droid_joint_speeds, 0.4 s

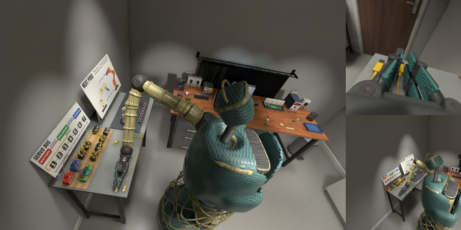R joints 106 26 31 116 83 -37 -2, 601 74 25, 8 96 -27, 100 -8 -1, 13. Torso joints 706. Base. Camera 400 503 1140, -10 -71 -70, -99 -1 15

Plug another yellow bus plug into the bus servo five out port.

[0.04, 0.00, -0.01, 0.02, 0.01, 0.00, 0.01, 1.00, -0.001, 0.000, 0.000, 0.000]
